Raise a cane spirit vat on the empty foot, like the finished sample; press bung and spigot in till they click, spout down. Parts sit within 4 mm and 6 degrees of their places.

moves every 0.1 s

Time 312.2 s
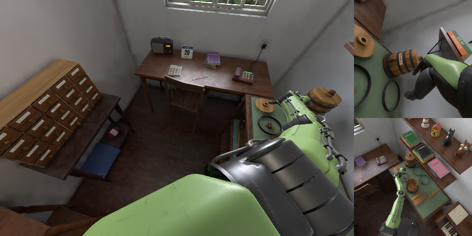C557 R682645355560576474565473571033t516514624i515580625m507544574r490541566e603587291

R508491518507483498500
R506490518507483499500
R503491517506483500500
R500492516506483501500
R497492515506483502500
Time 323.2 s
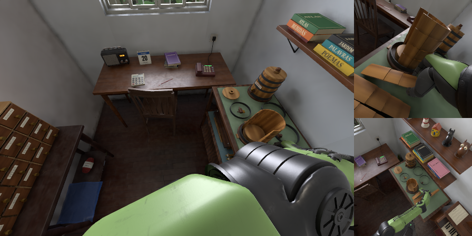C557 R650682304492600498493502600022t515522624i515573625m506544568r490541561e615583256

R499481499e499481499
R498488499e499488498
hold
hold
hold
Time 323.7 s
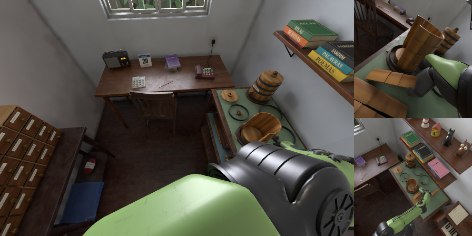C557 R650683304493600499494501600022t515522624i515573625m506544568r490541561e615584255

hold
R500499500
Rt501506499i501493499r500500499
Rt501508499i501492499m500500498r500501498
R501499501500499499500m500500497r500500497
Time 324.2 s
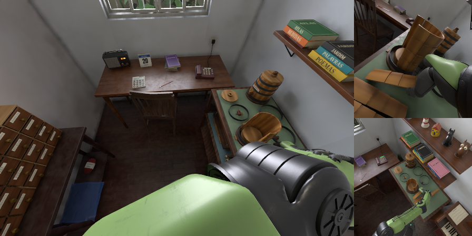C557 R650683304493600499494501600021t515522624i515572625m506544568r490541561e615584255

R502497502500498499500r500501497
R504495503500497498500m500501498
R506493505500496496500m500501498r500501498
R507492507500494495500
R508490509499493494500
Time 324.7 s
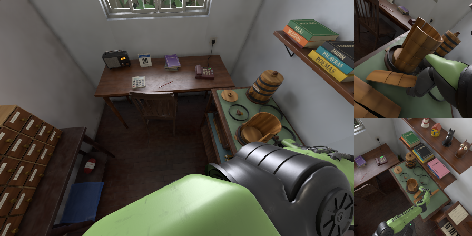C557 R653681306499600498487501599022t515522624i515572625m506545564r490543557e616582257

R510485510499492494500
R511481511500491495500
R509479511500491497500
R505482508500492499500t500509498i501491498
R502487504500493500500t501510498i502489498m500500499
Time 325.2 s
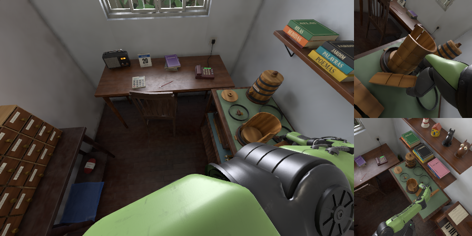C557 R658671312507600498471504596021t515522624i515572625m506545564r490543557e617576263

R501492502500496500500t501512498i502488498r500500499
R500495501500498500500t501514497i502486497
R500498500t501516497i502485497
Rt501518496i502483496
hold
hold
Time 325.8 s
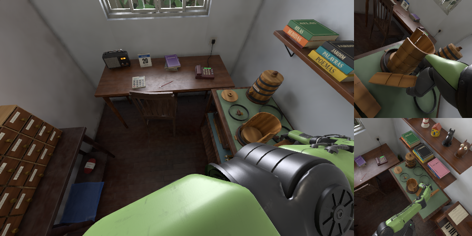C557 R658669312507600499467504594020t515523624i515571625m506545563r490543556e617575264

hold
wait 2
R502497502500498498500
R506494505501496496500
R509490509501493493500
R511488512501491491500
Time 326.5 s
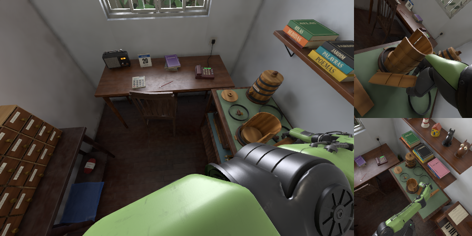C557 R662666316515599501460505591020t515523624i515571625m506545563r490543556e618574265

R512486516501490489500
R511485519502488489500
R508485521502487489500
R505485523502487489500
R503485525502487490500
